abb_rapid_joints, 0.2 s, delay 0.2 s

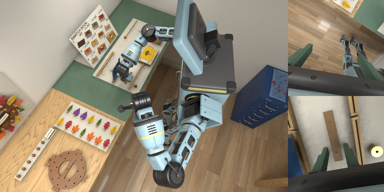R joints 84 16 -109 77 78 -79 -9, 449 -131 825, -7 -25 -97, -97 25 0, 36. L joints 124 71 -81 128 118 -110 62, 283 320 1229, 0 0 -100, 0 -100 0, 110. Torso joints 514. Base. Camera 260 647 2120, 2 -46 -89, -98 -16 6
T_ROB_R: MoveAbsJ [83.7,16.2,-109.3,77.3,77.8,-79.3,-9.2], vmax, fine, tool0;
T_ROB_R: g_MoveTo 36.0;
T_ROB_L: MoveAbsJ [123.6,71.4,-80.8,127.7,118.2,-110.3,62.2], vmax, fine, tool0;
T_ROB_L: g_MoveTo 110.0;
Set_torso [513.7];
Set_base [0.0,0.0,0.0];

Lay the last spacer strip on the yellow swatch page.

T_ROB_R: MoveAbsJ [83.4,16.2,-109.4,77.2,77.5,-79.0,-9.2], vmax, fine, tool0;
